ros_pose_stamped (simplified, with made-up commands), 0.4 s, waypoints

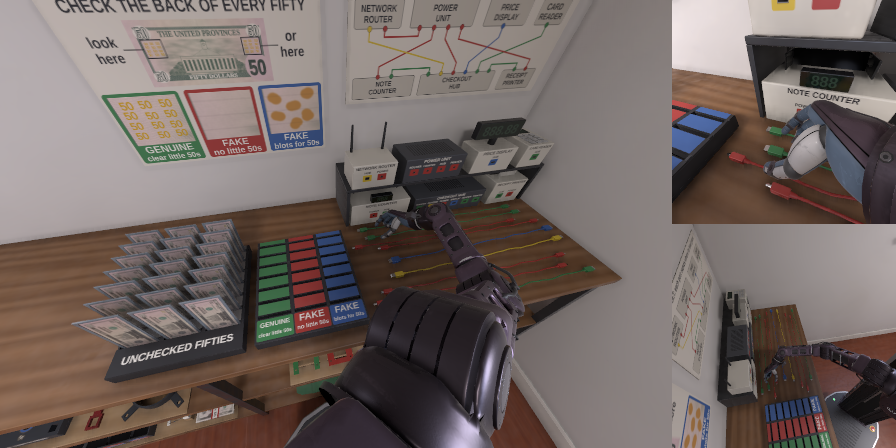R 305 -578 64, 41 50 -76, 77 -64 0, 30, tips 13 10 105, 13 68 105, 5 37 62, -8 34 56, -18 33 50. Base. Head -52 45. Camera 99 -68 623, 44 -56 -71, -79 -61 0
pose: {position: {x: 0.3051, y: -0.5782, z: 0.0642}, orientation: {x: -0.850, y: -0.399, z: -0.311, w: 0.147}}
gripper: {position: 0.0296}
thumb: {thumb_x: 0.0126, thumb_y: 0.0103, thumb_z: 0.1046}
index: {index_x: 0.0130, index_y: 0.0681, index_z: 0.1052}
middle: {middle_x: 0.0053, middle_y: 0.0369, middle_z: 0.0624}
ring: {ring_x: -0.0084, ring_y: 0.0337, ring_z: 0.0559}
little: {little_x: -0.0182, little_y: 0.0327, little_z: 0.0504}
base: {forward: 0.0000, left: 0.0000, turn_left: 0.000}
head: {pan: -0.908, tilt: 0.784}

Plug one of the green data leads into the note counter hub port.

pose: {position: {x: 0.3485, y: -0.6110, z: 0.0400}, orientation: {x: -0.851, y: -0.399, z: -0.308, w: 0.147}}
gripper: {position: 0.0301}
thumb: {thumb_x: 0.0127, thumb_y: 0.0096, thumb_z: 0.1046}
index: {index_x: 0.0131, index_y: 0.0683, index_z: 0.1053}
middle: {middle_x: 0.0053, middle_y: 0.0369, middle_z: 0.0617}
ring: {ring_x: -0.0083, ring_y: 0.0341, ring_z: 0.0553}
little: {little_x: -0.0180, little_y: 0.0328, little_z: 0.0505}
base: {forward: 0.0000, left: 0.0001, turn_left: 0.000}
head: {pan: -0.906, tilt: 0.784}
